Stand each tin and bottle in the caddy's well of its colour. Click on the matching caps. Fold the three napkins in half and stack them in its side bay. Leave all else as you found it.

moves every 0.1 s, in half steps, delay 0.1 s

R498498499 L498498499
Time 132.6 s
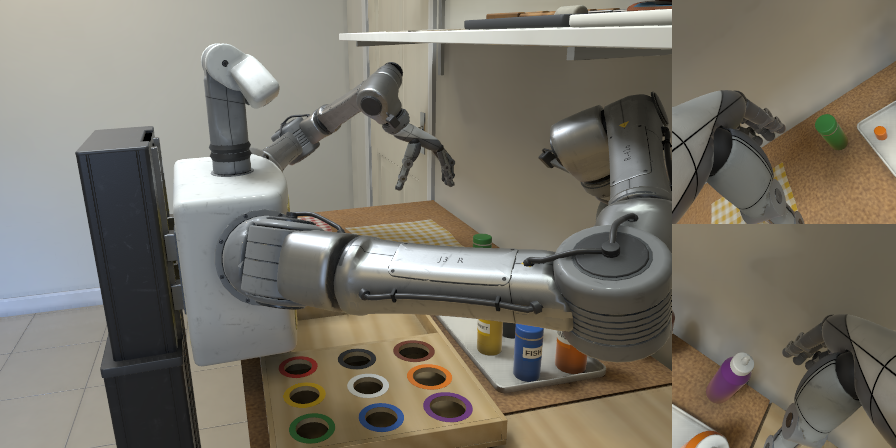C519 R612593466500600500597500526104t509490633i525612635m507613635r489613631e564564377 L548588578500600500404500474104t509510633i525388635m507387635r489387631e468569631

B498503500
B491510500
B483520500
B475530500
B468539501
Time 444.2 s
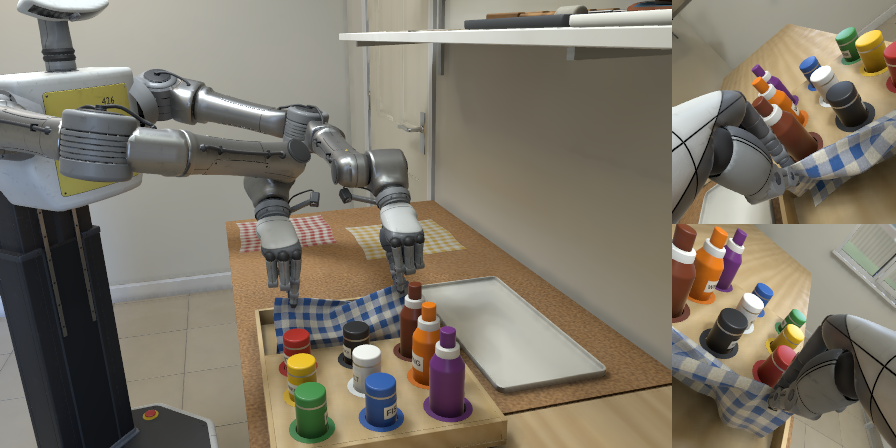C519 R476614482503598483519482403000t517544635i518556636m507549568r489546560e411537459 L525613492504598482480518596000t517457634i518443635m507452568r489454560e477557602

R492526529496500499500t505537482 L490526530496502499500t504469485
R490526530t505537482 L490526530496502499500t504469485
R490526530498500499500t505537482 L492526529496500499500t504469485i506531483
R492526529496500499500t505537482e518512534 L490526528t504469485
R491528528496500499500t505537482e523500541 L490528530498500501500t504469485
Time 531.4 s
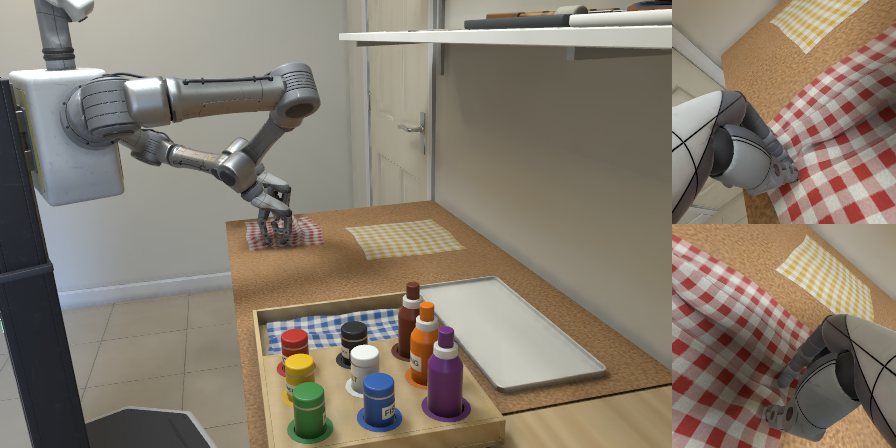C519 R451639633492600498598508517013t515530634i516572636m507547581r490544572e474532580 L448638683498600500402498483000t518453634i517440637m507452568r489453560e343585715

R491488497t500498500i499511500 Lt504467483
R491482497t499495500i500498499 Lt504467483
R488480495t500502500i501503499 Lt504467483
R486482496501500498500t501513498i502493499m500500498r500500498 Lt504467483
R486488496t499492500i501496500m500500499r499500500 Lt504467483
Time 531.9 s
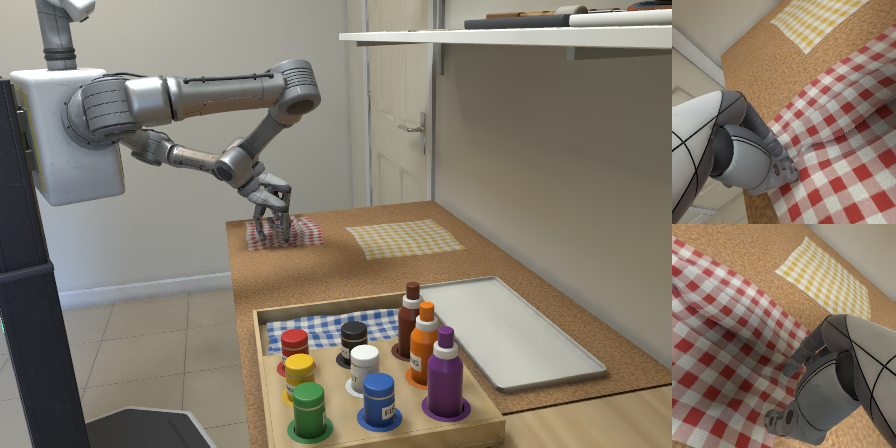C519 R448635632492600498598508517024t515528634i515589636m507547580r490544572e474530580 L448637683498600500402498483000t518453634i517440637m507452568r489453560e343585715

R487492498m500500501 Lt504467483
R486494496t498488501i500497500m500500501r500500501 Lt504467483
R486494496t499493500i500501500 Lt504467483
R488496495t500498500i500501500 Lt504467483
R489500497499500498500t499495500i500504500 Lt504467483
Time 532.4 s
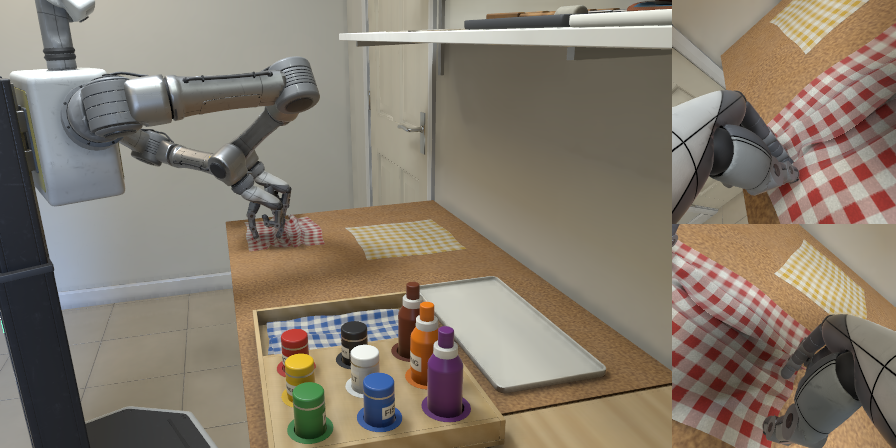C519 R445634632493600499598507517029t513520634i516583636m507547580r489544571e473529582 L448637683498600500402498483000t518453634i517440637m507452568r489453560e343585715

R486504496t500499500i500501500 Lt504467483
R486506496t499496500i500503500 Lt504467483
R488508495t500499500i500501500 Lt504467483
R491510497t499496500i500504500 Lt504467483
R493510496501500498500t500499500i500501500 Lt504467483
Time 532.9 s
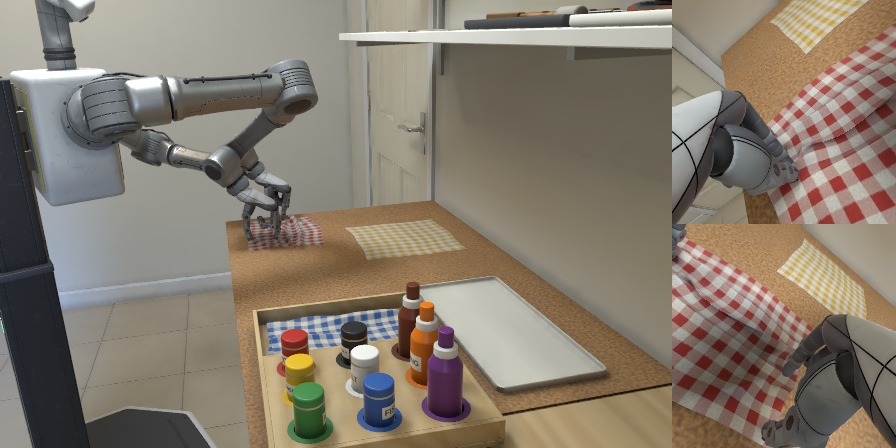C519 R442635631493600498598507517036t513515634i516587636m507547580r489544571e472532584 L448637683498600500402498483000t518453634i517440637m507452568r489453560e343585715

R495512497t499496500i500504500 Lt504467483
R496512499t499494500i500506500 Lt504467483
R498510499 Lt504467483
R499508498 Lt504467483
R499508498 Lt504467483
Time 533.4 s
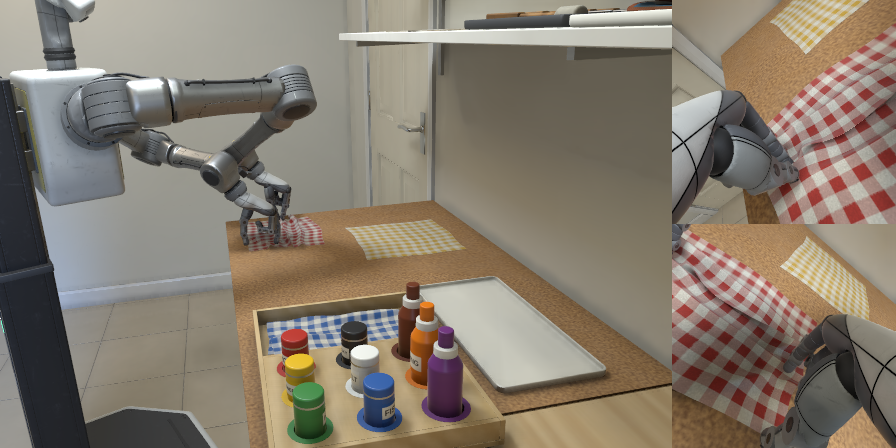C519 R441638631494600499598506517045t512509634i516593636m507547580r489544571e472534585 L448637683498600500402498483000t518453634i517440637m507452568r489453560e343585715

R499506498501500498500 Lt504467483
R497504497 Lt504467483
R499504496500500500500 Lt504467483
R499502498i500501500 Lt504467483
Lt504467483
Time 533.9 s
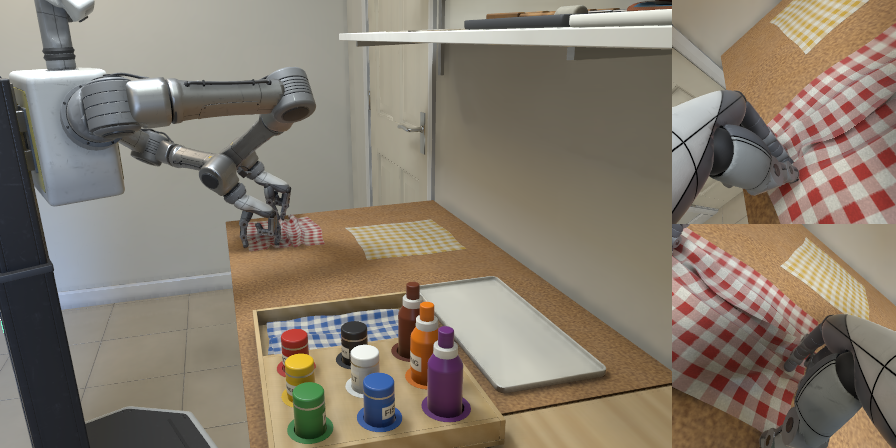C519 R441639631496600499598504518047t512508634i516594636m507547580r489544571e471535586 L448637683498600500402498483000t518453634i517440637m507452568r489453560e343585715

Lt504467483
Ri501501500 Lt504467483
Lt504467483
Lt504467483
Lt504467483
R501502498i501502500 Lt504467483
R506502498 Lt504467483
R510502499 Lt504467483
R513502500 Lt504467483
R515502502i500505500 Lt504467483
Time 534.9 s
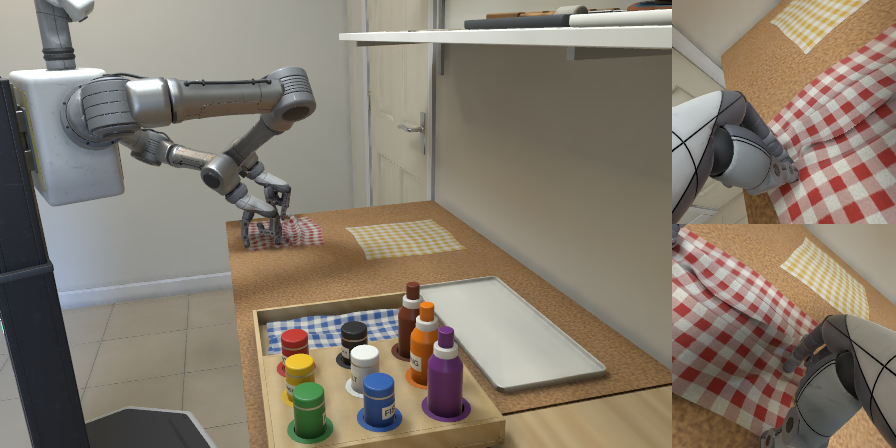C519 R442639631496600499598504517045t512508634i517591635m507547580r489544571e472535586 L448637683498600500402498483000t518453634i517440637m507452568r489453560e343585715

R515502502i500507500 Lt504467483
R515502500 Lt504467483
R515502500i500509500 Lt504467483
R513504500i500509499 Lt504467483
R512504499 Lt504467483
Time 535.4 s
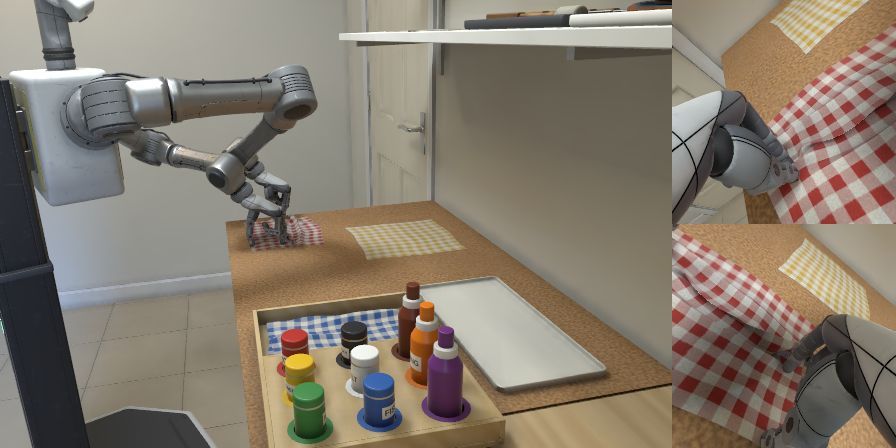C519 R446639632496600499598504517046t512508634i517592636m507547580r489544571e472534584 L448637683498600500402498483000t518453634i517440637m507452568r489453560e343585715

Ri500510499 Lt504467483
Lt504467483
Ri499509500 Lt504467483
Lt504467483
Ri499508499 Lt504467483
Lt504467483
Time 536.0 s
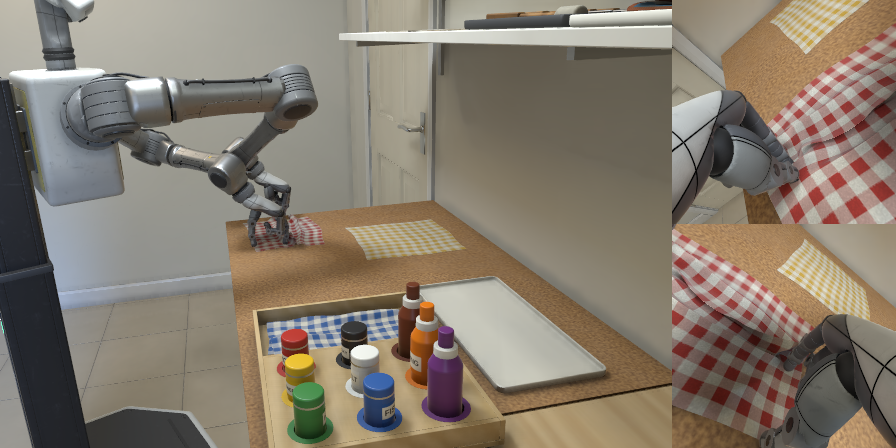C519 R447639632496600499598504518047t512508634i516595636m507547580r489544571e473534583 L448637683498600500402498483000t518453634i517440637m507452568r489453560e343585715

Lt504467483
Lt504467483
R499498498500500500500t500499500i500504500 Lt504467483
R499496498t499500500i500498501 Lt504467483
R499494498t500505500i501488501m500500499r500500499 Lt504467483
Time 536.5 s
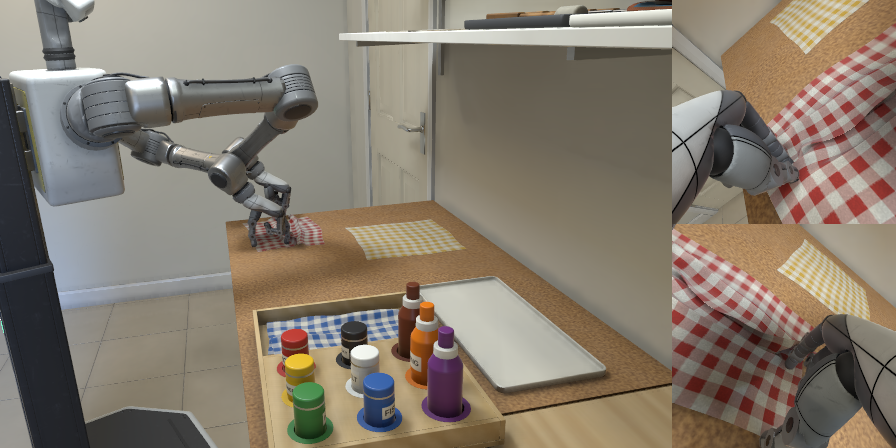C519 R447639632496600499598504518050t512507634i516600635m507547580r489544571e473534583 L448637683498600500402498483000t518453634i517440637m507452568r489453560e343585715

R499486496501502502500t500514499i501480500m500500497r500500497 Lt504467483
R497478497t500501500i500500499m500500501r500499500 Lt504467483
R497474497t500499500i500503500m500500501r500500501 Lt504467483
R499474498t500498500i500503500 Lt504467483
R506478498t500501500i500498500 Lt504467483
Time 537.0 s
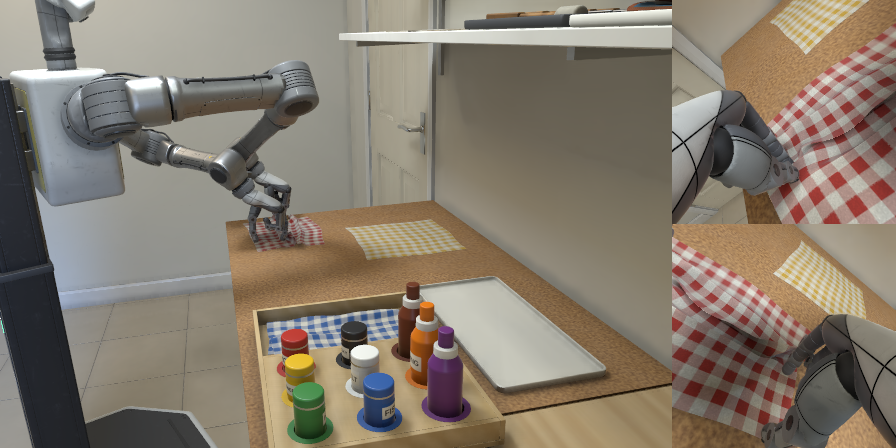C519 R447636632495600500598505517040t512512634i516591635m507547580r489543571e473531582 L448637683498600500402498483000t518453634i517440637m507452568r489453560e343585715

R513482500t500499500i499500500 Lt504467483
R519486501499500498500t500501500i499498500 Lt504467483
R523492501t500502500i500496500 Lt504467483
R526498505501500498500t500511499i501487499m500500498r500500498 Lt504467483
R530500504501500496500t500501500i500498500m500500501r500500501 Lt504467483
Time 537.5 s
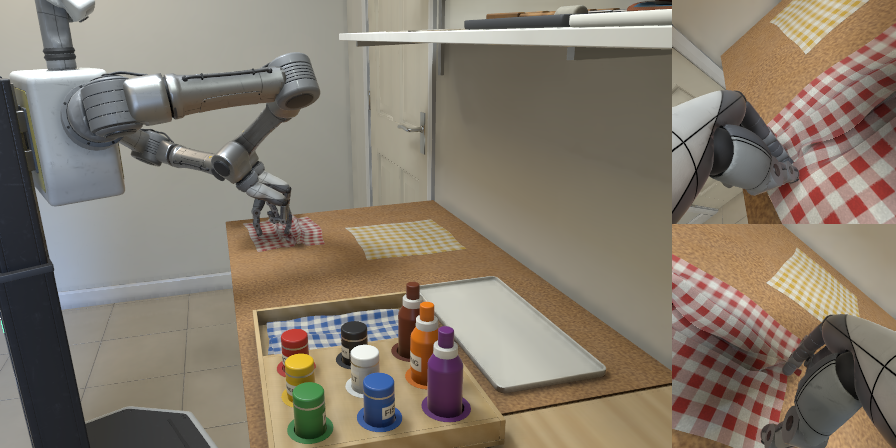C519 R451632632496600499598504517038t512513634i516587635m507547580r489544571e474527580 L448637683498600500402498483000t518453634i517440637m507452568r489453560e343585715

R532500503t500501500i500499500m500500501r500500501 Lt504467483
R533500505501500498500t500501500i500500501m500500501r500500501 Lt504467483
R530500504501500498500t500502500i500496500 Lt504467483
R526498503t501504500 Lt504467483
R519498501501500498500t501504500 Lt504467483
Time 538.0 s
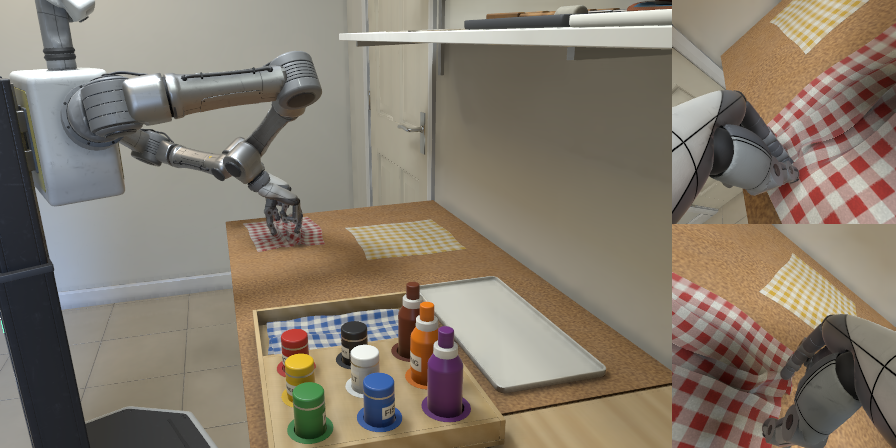C519 R459632634499600500599501517029t513519634i516581636m507547580r489544572e475526577 L448637683498600500402498483000t518453634i517440637m507452568r489453560e343585715

R513498500t500506499i500493499m500500499r500500499 Lt504467483
R506500500t500500501i500499500m500501500r500499500 Lt504467483
Rt500501500i500498500m500500501r500499500 Lt504467483
Ri500503500m500500501r500500501 Lt504467483
Rt500501500r500501500 Lt504467483
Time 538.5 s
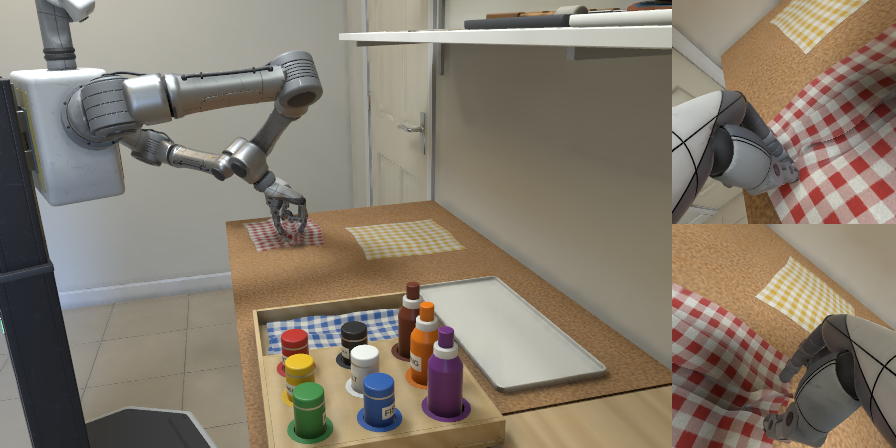C519 R462632635500600500599500517023t514522634i516577635m507547580r489543571e476526576 L448637683498600500402498483000t518453634i517440637m507452568r489453560e343585715

Ri500501500 Lt504467483
R499502498 Lt504467483
R501508498 Lt504467483
R501514498 Lt504467483
R499516498 Lt504467483
R498518499 Lt504467483
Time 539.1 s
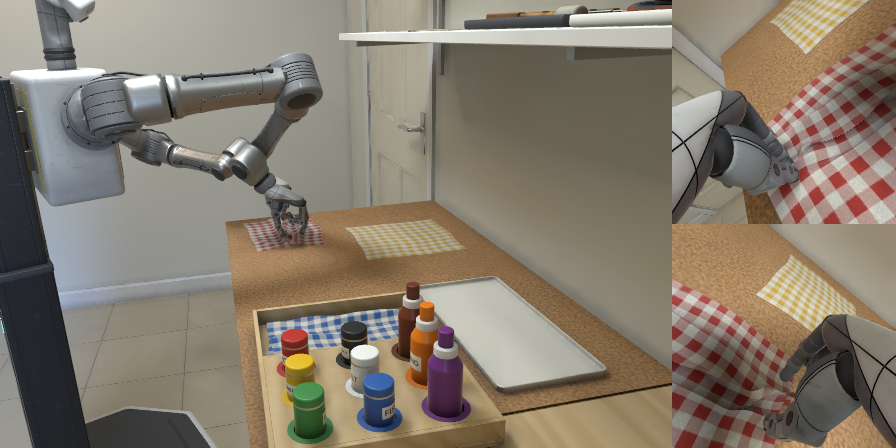C519 R463634635500600500599500517024t514523634i517579635m507547580r489544571e476527577 L448637683498600500402498483000t518453634i517440637m507452568r489453560e343585715

R498520499 Lt504467483
R499518498 Lt504467483
R499514498t500501500i500501500 Lt504467483
R499508498i499500500 Lt504467483
R499504498t500506499i500495499m500500499r500500499 Lt504467483
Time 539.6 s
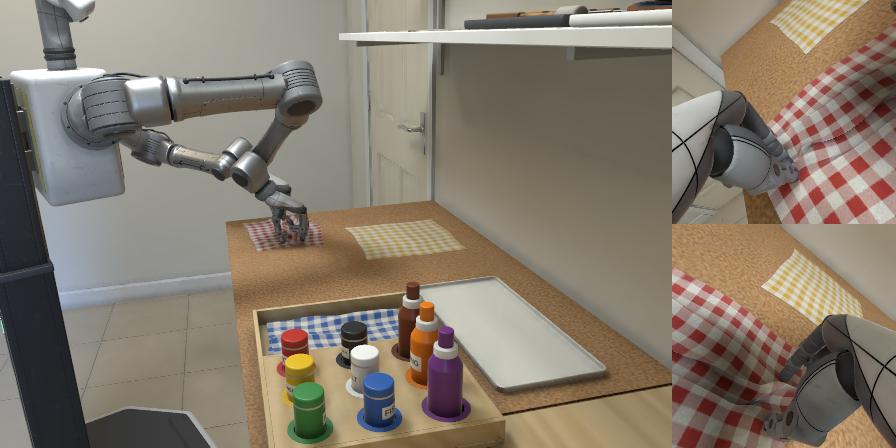C519 R463639635500600500599500517024t514523634i517579635m507547580r489544571e475531578 L448637683498600500402498483000t518453634i517440637m507452568r489453560e343585715

Rt500501500i500499500m499500500r500499500 Lt504467483
Rt500502500i500499500 Lt504467483
Rt501509498i501492499m500500498r500500499 Lt504467483
Rt502520495i502481496m501500496r500500497 Lt504467483
Rt503528491i504473491r500500497 Lt504467483
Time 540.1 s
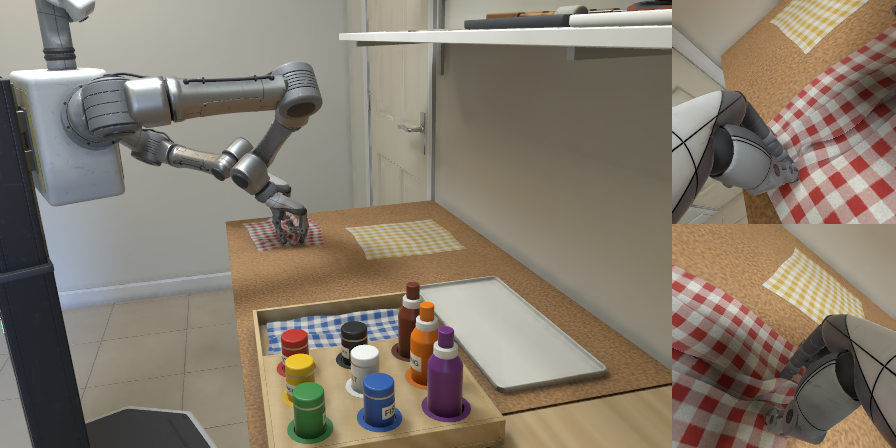C519 R463640635500600500599500517013t515530633i517572634m506547579r489543570e475532578 L448637683498600500402498483000t518453634i517440637m507452568r489453560e343585715

Rt501519494i502482494m500500497r500500497 Lt504467483
Rt499507499i500495499m500500497r500500497 Lt504467483
Rt499503500i500497500m500500497r500500497 Lt504467483
Rt499505499i500496499m500500497r500500497 Lt504467483
Rt499504499i500497499m500500497r500501497 Lt504467483
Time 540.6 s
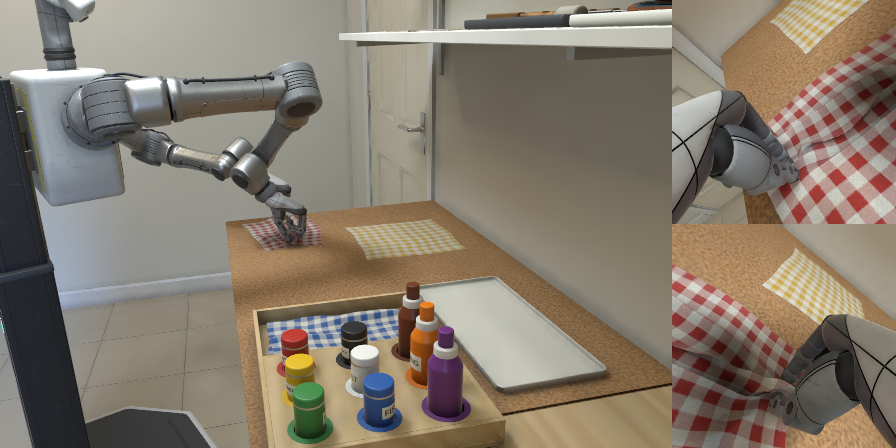C519 R463640635500600500599500517000t518543631i518560632m507547573r489543565e475532578 L448637683498600500402498483000t518453634i517440637m507452568r489453560e343585715

Rt500506499i501495499m500500497r500501497 Lt504467483
Rt500512496i502488496m500500497 Lt504467483
Rt501517493i503483493m500501498r500501498 Lt504467483
Rt501520491i503480491m500501498 Lt504467483
Rt502522490i504479490m500501498r500501499 Lt504467483
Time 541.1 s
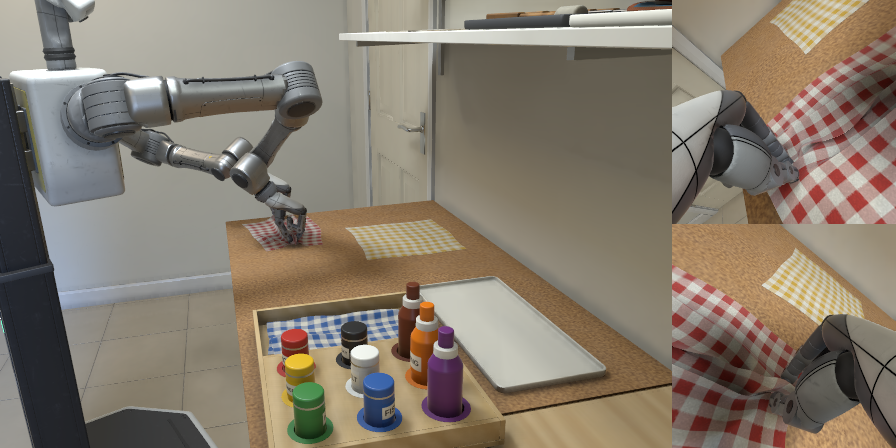C519 R463639635500600500599500517000t518544632i518559633m507548569r489545561e475532578 L448637683498600500402498483000t518453634i517440637m507452568r489453560e343585715

Rt502522490i503478489r500502499 Lt504467483
Rt502523490i501477489 Lt504467483
Rt502524489 Lt504467483
Rt502524489 Lt504467483
Rt502525489i504477489 Lt504467483
Rt502525488 Lt504467483
Rt502525488i504476488 Lt504467483
Rt503525488 Lt504467483
Rt503525489 Lt504467483
Rt503525489 Lt504467483
Rt503525488 Lt504467483
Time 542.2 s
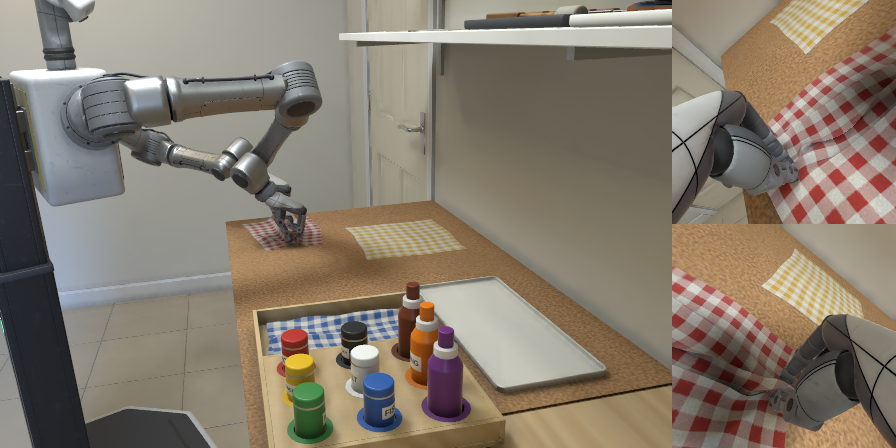C519 R463639635500600500599500517000t518545632i519560634m507548567r489547560e475532578 L448637683498600500402498483000t518453634i517440637m507452568r489453560e343585715

Rt503525488i504474487 Lt504467483
Rt503525488 Lt504467483
Rt502525488 Lt504467483
Rt503526488 Lt504467483
Rt503526488 Lt504467483
Rt503526488 Lt504467483
R497498497t503526488 L499494498500498500500t504467483
R497492497500498500500t503526487 L499490498t504467483
R498486499500496500500t503526487 L499484498499496498500t504467483
R498480499500494500500t503526487i505473486 L499482498501496498500t504467483
R498476499500494500500t503526487 L499480498501494498500t504467483
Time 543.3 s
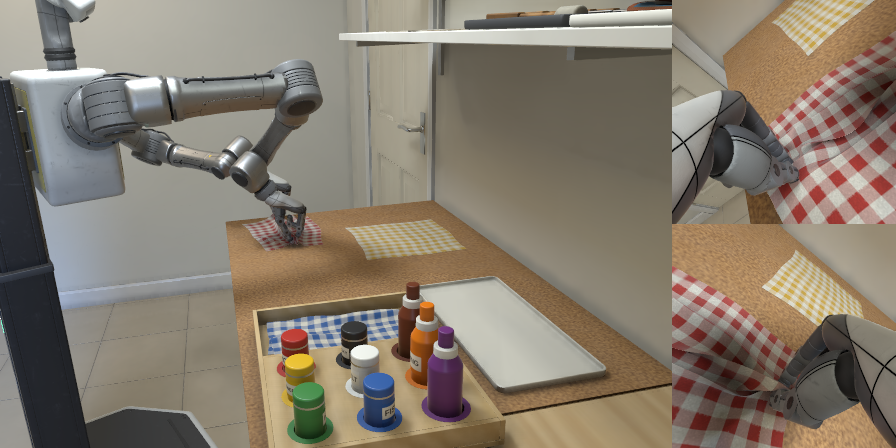C519 R463638635500600500598500518000t518545633i518560634m507548567r489547560e475530577 L448636683498600500402498481000t518453634i517440637m507452568r489453560e343585715

R497474497500494500500t503526487 L499478498500494500500t504467483
R497476497500494500500t503526487 L499476498500494500500t504467483
R497476497500494500500t503526487 L500478500501494498500t504467483
R498478499500494500500t503526487 L502480499501494498500t504467483
R498480499t503526487 L499484498500496500500t504467483
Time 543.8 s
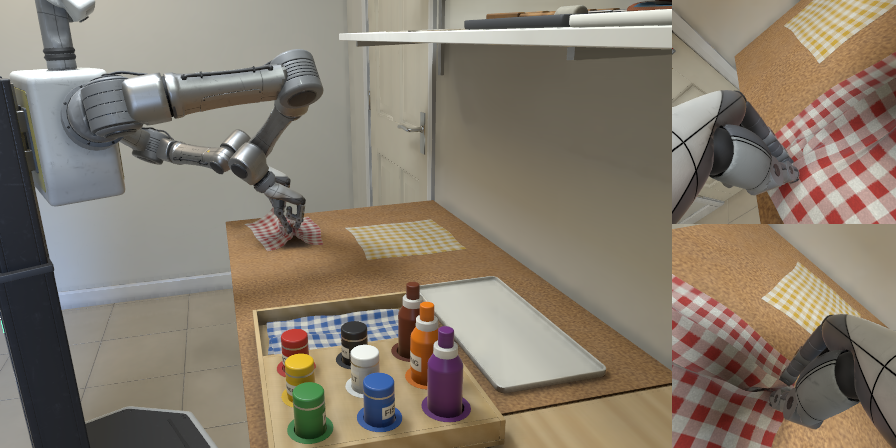C519 R462632635500600500597500524000t518545633i518560634m507548567r489547560e476525575 L449631683500600500403500476000t518453634i517440637m507452568r489453560e343584716

R499486498500496500500t502526487 L499488498500498500500t504467483
R499490498t503526487 L499492498500498500500t504467483
R499494498t503526487 L499494498t504467483
Rt503526487 Lt504468484
Rt503526487 Lt504468484
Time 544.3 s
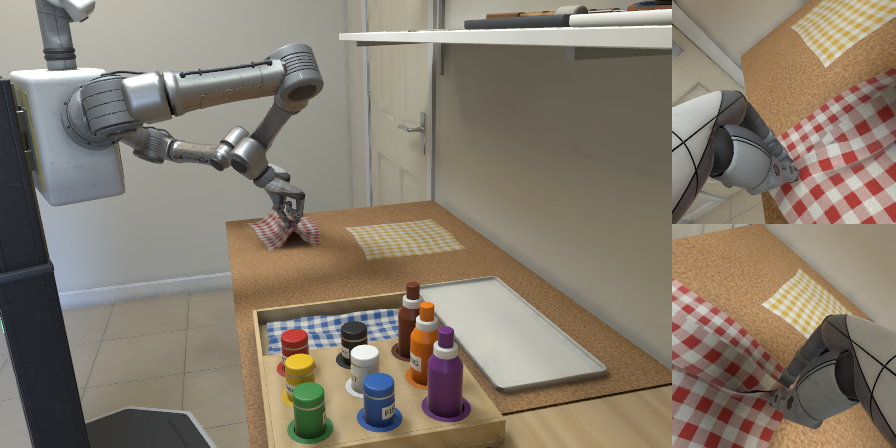C519 R462629635500600500596500527000t518546632i518560634m507548567r489547560e476522574 L449628683500600500404500474000t518452634i517439637m507452568r489453560e344583716

Rt503526487 Lt504468484
Rt503526487 Lt504468484
Rt503526487 Lt504468484
Rt503526487 Lt504468484
Rt503526487 Lt504468484
Rt503526487 Lt504468484
Rt503526487 Lt504468484
Rt503526487 Lt504468484
Rt503526487 Lt504468484
Rt503526487 Lt504468484
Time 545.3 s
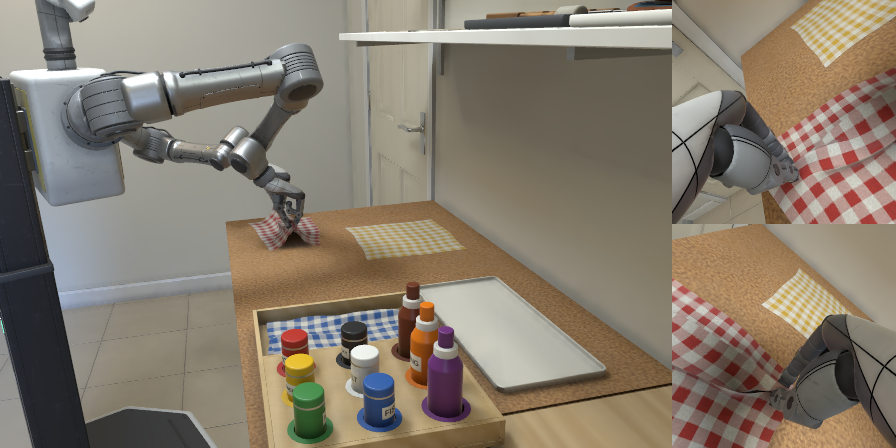C519 R462629635500600500596500527000t518546632i518560634m507548567r489547560e476522574 L449628683500600500404500474000t518452634i517439637m507452568r489453560e344583716

Rt503526487 L499500498t504468484
Rt503526487 L499502498t504468484
Rt503526487 L499506498t504468484
Rt503526487 L502506499t504468484
Rt503526487 L502506499t504468484
Rt503526487 L501504498t504468483
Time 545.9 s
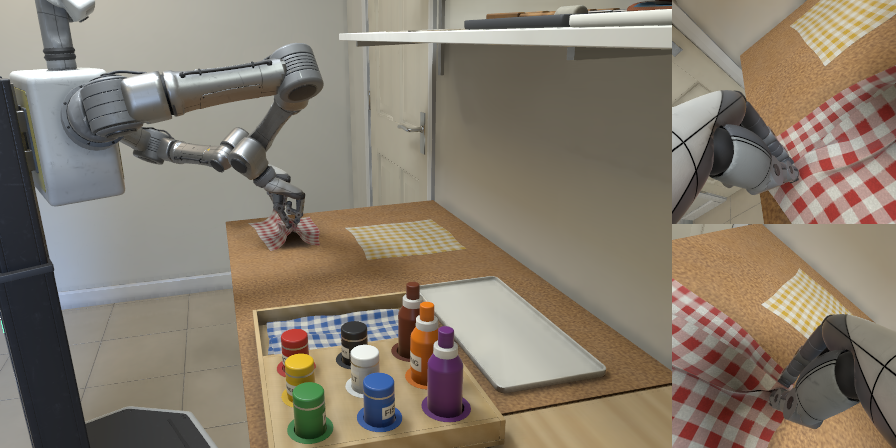C519 R462629635500600500596500527000t518546632i518560634m507548567r489547560e476522574 L449629683500600500404500474000t518452634i517439637m507452568r489453560e344584715

Rt503526487 L499504498t503474488i506531486m500500502r500501502
Rt503526487 L499502498t501487495i503519493m500500504r500503506
Rt503526487 Lt499503499i501504498m500500507r500501507
Rt503526487 Lt498509500i500498499m500501509r500503508
Rt503526487 Lt498512500i500496498m500501508r500501506
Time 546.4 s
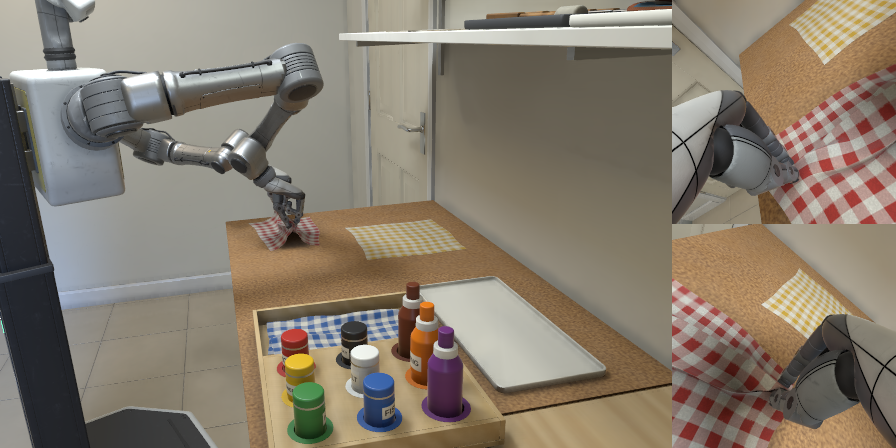C519 R462629635500600500596500527000t518546632i518560634m507548567r489547560e476522574 L449630683500600500404500474000t518454634i517439637m507452572r489455566e344585715

Rt503526487 Lt498511500i499494499
Rt503526487 Lt499504500i499496500
Rt503526487
Rt503526487 Lt500501500i500497500
Rt503526487 Li500498500
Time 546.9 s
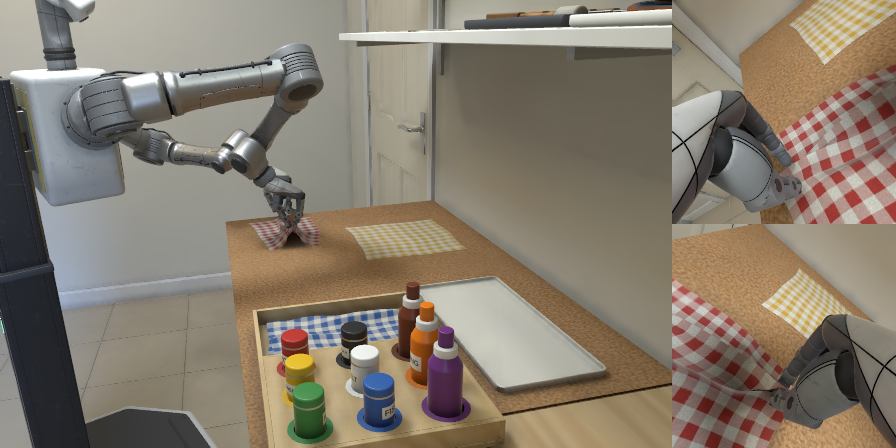C519 R462629635500600500596500527000t518546632i518561634m507548567r489547560e476522574 L449630683500600500404500474005t516465634i517434635m507453580r489456571e344585715

Rt503526487
Rt503526487 Lt500501500i500498500
Rt503526488 Lt499503500i499497500
Rt503526488
Rt503526488
Rt503526487i506471485 Li500499500
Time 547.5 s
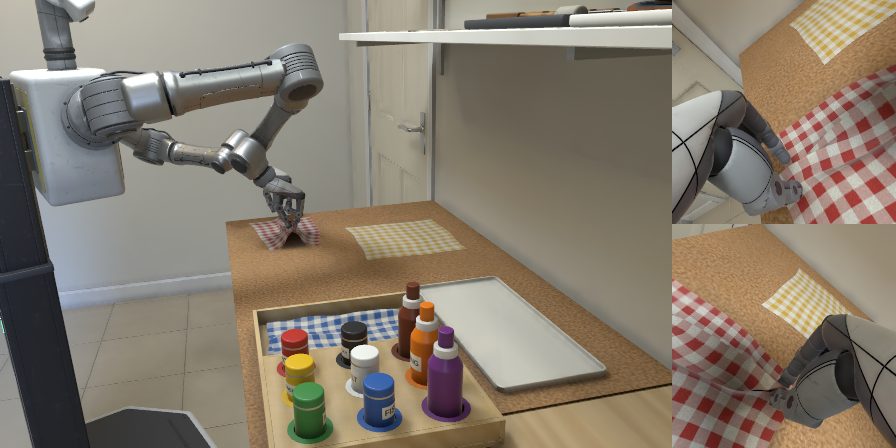C519 R462629635500600500596500527000t518546633i518561635m507548567r489547560e476522574 L449630683500600500404500474012t515469634i516430635m507453580r489456571e344585715

Rt503526487 Lt500503500i500496500
Rt503526487
Rt503526487
Rt503526487 Li500499500
Rt503526487 Lt500503500i500497500
Rt503526487
Rt503526487
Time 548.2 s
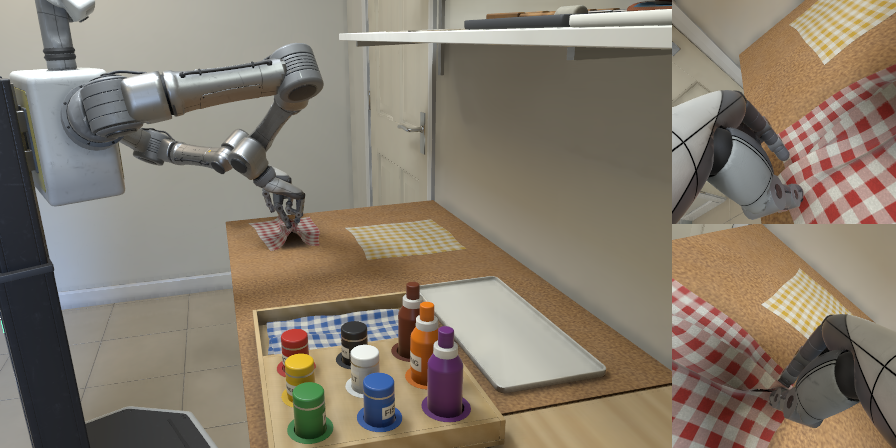C519 R462629635500600500596500527000t518546633i517561635m507548567r489547560e476522574 L449630683500600500404500474018t515473634i516425635m507453580r489456571e344585715

Rt503526487
Rt503526487 Lt500504500i500496500
Rt503526487
Rt503526487
Rt503526487 Lt500501500i499500500
Rt503526487 Lt500503500i500497500
Rt503526487
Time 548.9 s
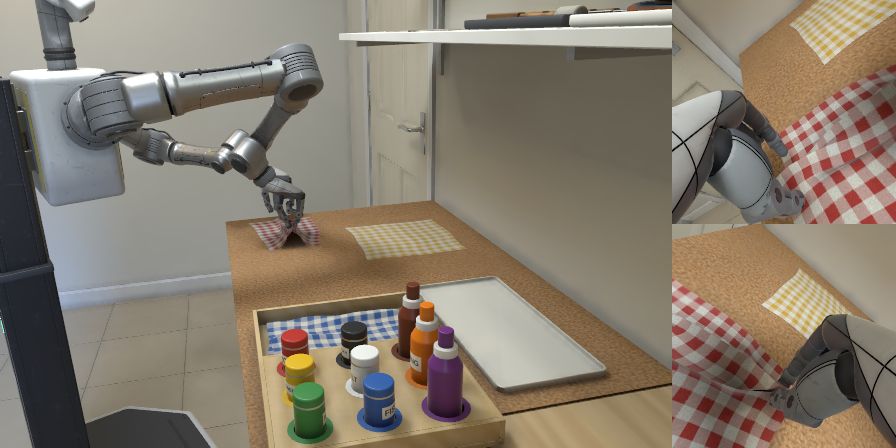C519 R462629635500600500596500527000t518546633i517561635m507548567r489547560e476522574 L449630683500600500404500474025t514478634i516420635m507453580r489456571e344585715

Rt503526487
Rt503526487
Rt503526487 Lt500501500
Rt503526487
Rt503526487
Rt503526487
Rt503526487
Rt503526487
Rt503526487
Rt503526487
Rt503526487
Rt503526487
Rt503526487
Rt503526487
Rt503526487
Rt503526487
Rt503526487
Rt503526487
Rt503526487
Rt503526487
Rt503526487 Li500501500
Rt503526487 L502500499
Rt503526487 L506502500500502500500t500499500
Rt503526487 L512506499500506500500t500497500i500502500
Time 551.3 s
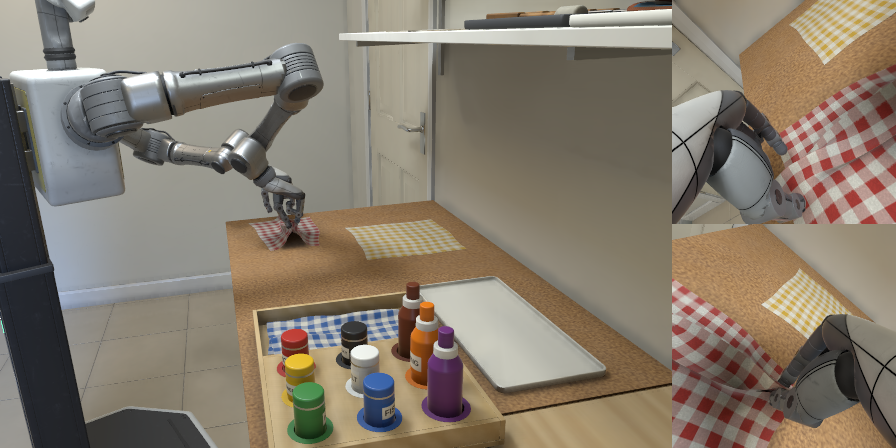C519 R462629635500600500596500527000t518546633i517561635m507548567r489547560e476522574 L450631684500600500404500474029t513481634i516418635m507453580r489456571e344585715

Rt503526487 L516506499500508500500t500492499i500507499m500500498r500500498
Rt503526487 L519508501501508498500t501498500i500502500m499500500r500501500
Rt503526487 L521510500501508498500t500496499i500504499r500500499
Rt503526487 L516516499500508500500t500502500i500499500m500500501r500500501
Rt503526487 L510518499t500499500i500502500
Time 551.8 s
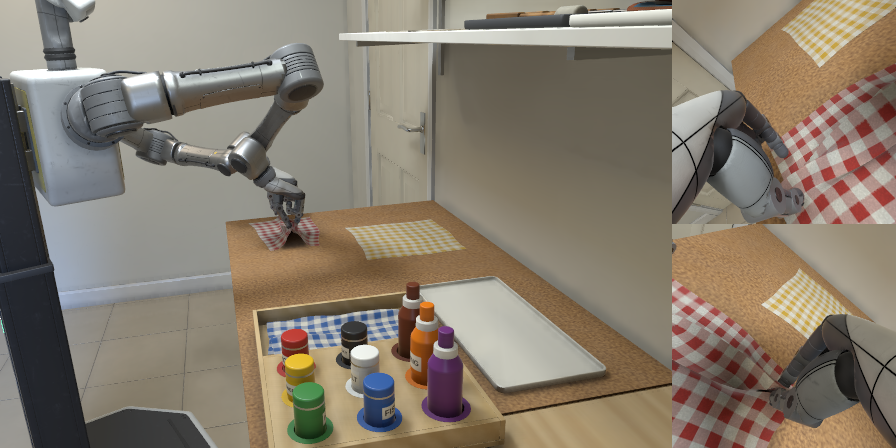C519 R462629635500600500596500527000t518546633i517561635m507548567r489547560e476522574 L454633684500600500402500480022t514476634i517422635m506453579r489457571e347585714

Rt503526487 L504520499t500493499i500507499m500500498r500500499
Rt503526487 L501518498t500499501i499500501m500500501r500500501
Rt503526487 L499514498t500498500i500501500m500500501r499500500
Rt503526487 L499510498t500503501i500497501r500500501
Rt503526487 L498506499
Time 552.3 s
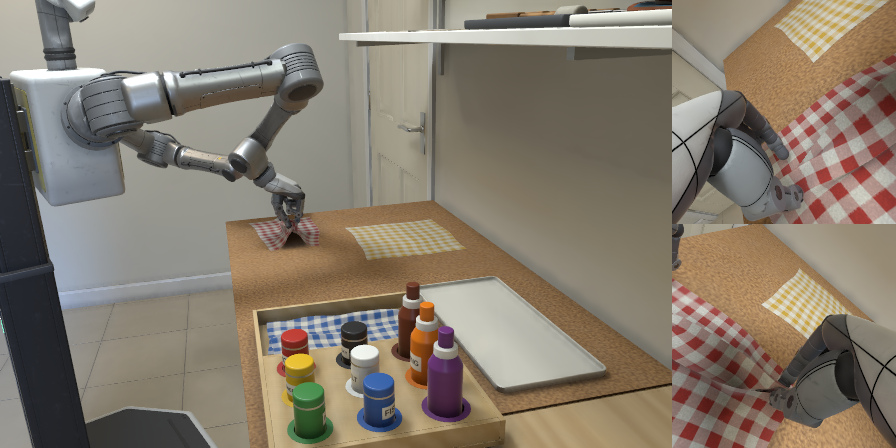C519 R462629635500600500596500527000t518546633i517561635m507548567r489547560e476522574 L456638684500600500402500482019t515474634i516424635m507453580r489457571e348586712

Rt503526487
Rt503526487
Rt503526487
Rt503526487
Rt503526487
Rt503526487
Rt503526487
Rt503526487
Rt503526487
Rt503526487 Lt500498500i499501500
Rt503526487
Rt503526487 L496498499t501492499i501508499m500500499r500500499
Rt503526487 L493498498t500498500i500503500m500500501r499500500
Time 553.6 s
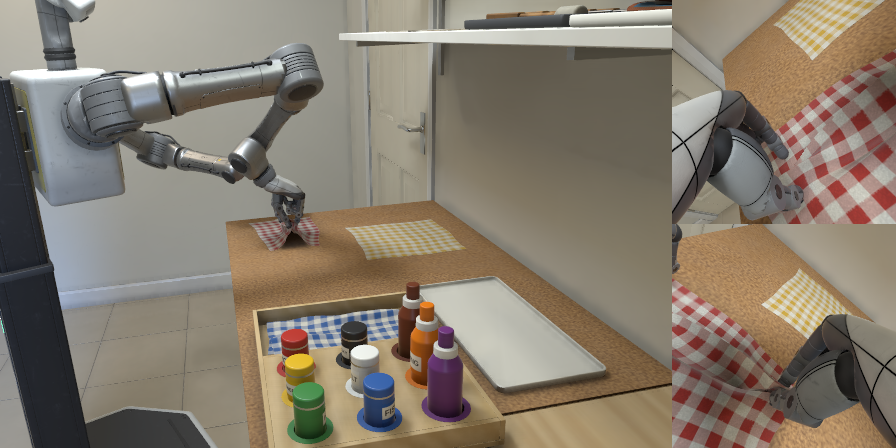C519 R462629635500600500596500527000t518546633i517561635m507548567r489547560e476522574 L456639684500600500402500482019t515473634i516424636m507453580r489457571e348587712

Rt503526487 L493498496t501497500i500505500r500500501
Rt503526487 L493498496m500500501r500500501
Rt503526487 L493498498t501487497i502513497m500500498r500500498
Rt503526487 L493498498t503475492i504525491m500500496r500500497e499494504
Rt503526487 L493498498t503469488i505529487r500500497
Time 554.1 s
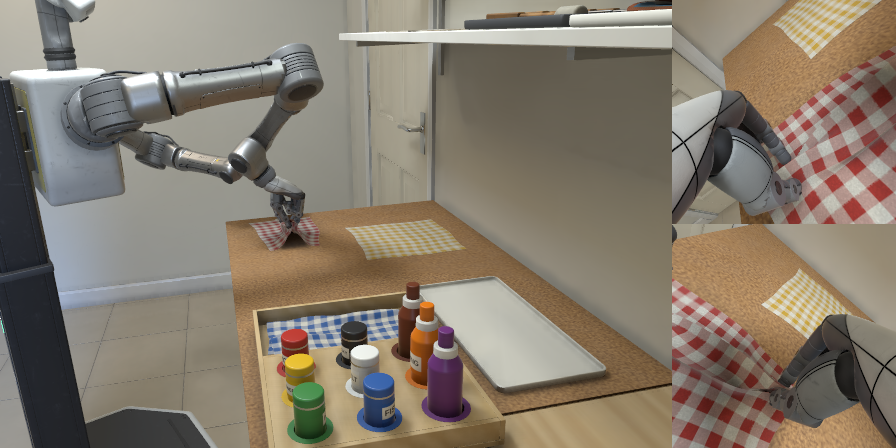C519 R462629635500600500596500527000t518546633i517561635m507548567r489547560e476522574 L454639684500600500402500482002t516463633i518436634m507453579r489457571e347587712

Rt503526487 L495498497t501479491i503519491m500500497r500500497
Rt503526487 Lt501480492i503518492m500500497r500500497
Rt503526487 Lt501482493i502517493m500500497r500500497
Rt503526487 Lt501484494i501516494m500500497r500499497
Rt503526487 Lt501488496i502511496m500500497r500499497
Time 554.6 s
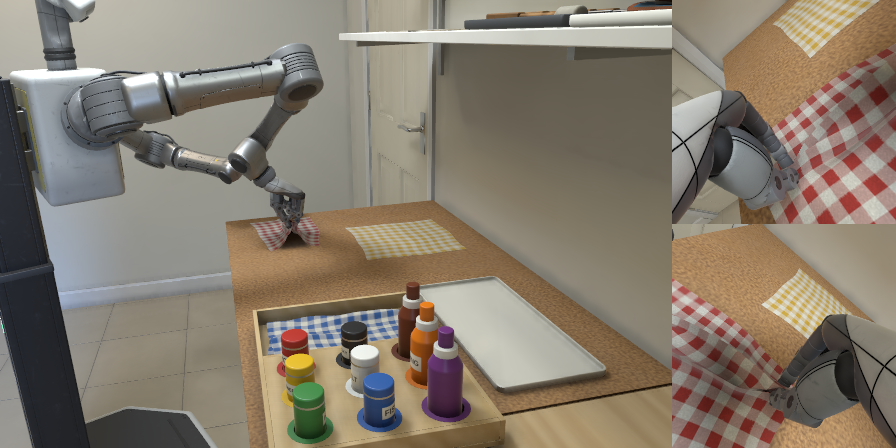C519 R462629635500600500596500527000t518546633i517561635m507548567r489547560e476522574 L454639684500600500402500482000t518457632i518442633m507453574r489457566e346587713

Rt503526487 Lt500491497i501508497m500500497r500499497
Rt503526487 Lt500494499i501504499m500500497r500499497
Rt503526487 Lt499497500i500502500m500500497
Rt503526487 Lt500495499i501504499m500499498r500499498
Rt503526487 Lt500492497i501508497m500499498r500499499
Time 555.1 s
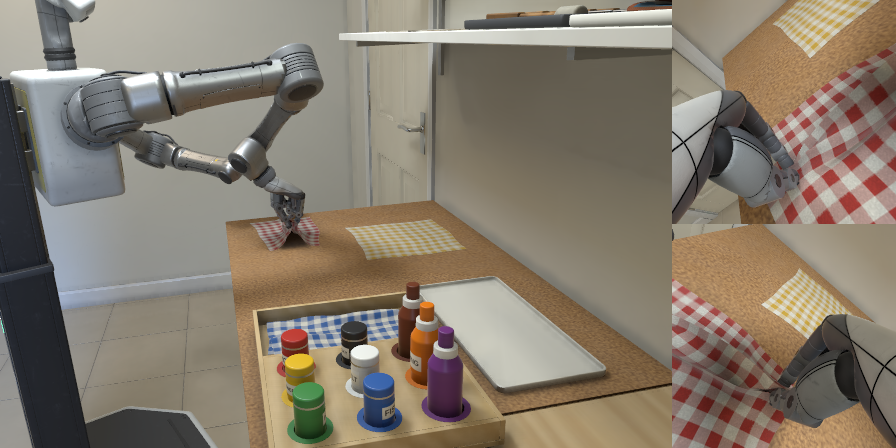C519 R462629635500600500596500527000t518546633i517561635m507548567r489547560e476522574 L454639684500600500402500482000t517457633i518441634m507453569r489455561e346587713

Rt503526487 Lt501486495i502514495m500499500r500499500
Rt503526487 Lt502476489i504523489
Rt503526487 Lt503473487i505525487
Rt503526487 Lt503472487i505525487m500500499
Rt503526487 Lt503472487r500500499
Rt503526487 Lt503472487
Rt503526487 Lt503471486i505527486
Rt503526487 Lt503471486
Rt503526487 Lt503471486
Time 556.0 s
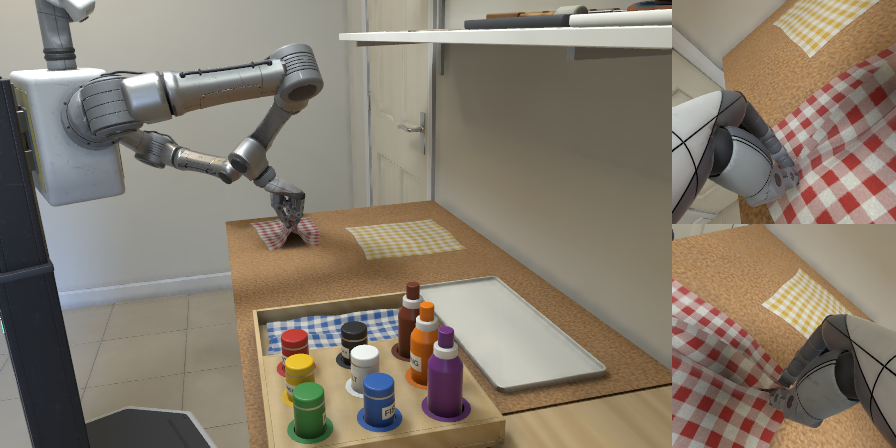C519 R462629635500600500596500527000t518546633i517561635m507548567r489547560e476522574 L454639684500600500402500482000t517457633i518442634m507452568r489454560e346587713

Rt503526487 Lt503471486i505527486
Rt503526487 L498494499t503471486
Rt503526487 L499490498t503471486
Rt503526487 L499484498t503471486
Rt503526487 L498478499t503471486
Rt503526487 L496474499t503471486
Rt503526487 L493474498500498500500t503471486
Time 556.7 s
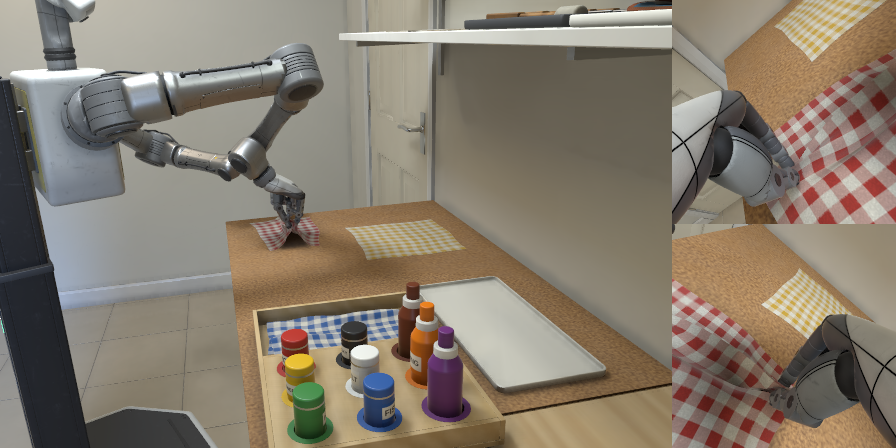C519 R462629635500600500596500527000t518546633i517561635m507548567r489547560e476522574 L453637684500600500402500482000t517457633i518442634m507452568r489454560e346585714

Rt503526487 L491474497500496500500t503471486
Rt503526487 L488474495500496500500t503471486
Rt503526487 L488476495500496500500t503471486
Rt503526487 L490478495t503471486
Rt503526487 L493484496500498500500t503471486
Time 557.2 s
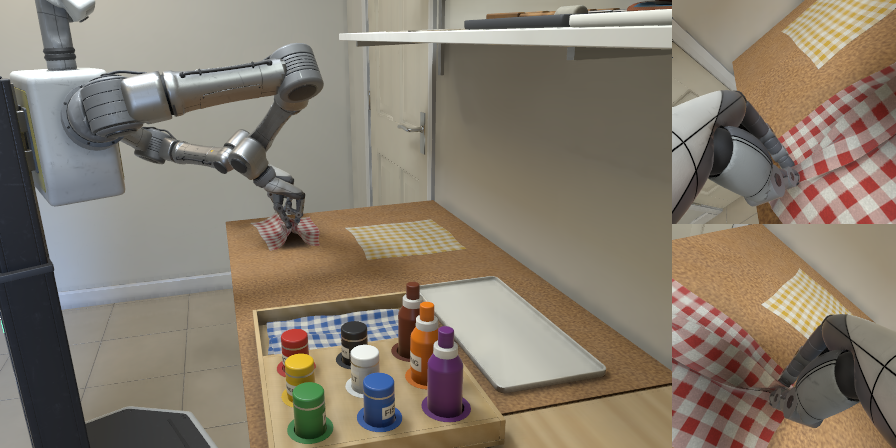C519 R462629635500600500596500527000t518546633i517561635m507548567r489547560e476522574 L451630683500600500402500479000t517457633i518442634m507452568r489454560e345584715

Rt503526487 L495488497t503471486
Rt503526487 Lt503471486
Rt503526487 L498496499t503471486
Rt503526487 Lt503471486
Rt503526487 Lt503471486
Rt503526487 Lt503471486
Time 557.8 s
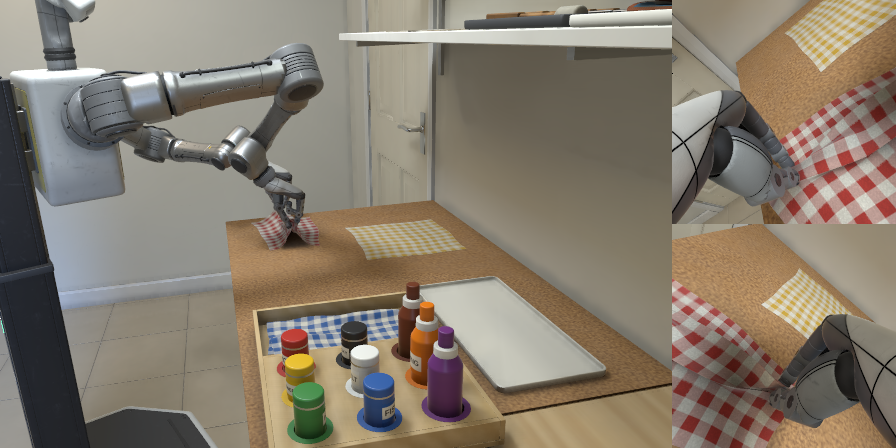C519 R462629635500600500596500527000t518546633i517561635m507548567r489547560e476522574 L450628683500600500402500478000t517457633i518442634m507452568r489454560e345583716

R498494499t503526487 L499494496t503471486
R498490499499500498500t503526487 L499486496502498499500t503471486
R499484498t503526487 L497478497t503471486
R499480498t503526487 L497472497t503471486
R500474500501500498500t503526487 L499466496499498498500t503471486
R498470501t503526487 L499458496501496498500t503471486
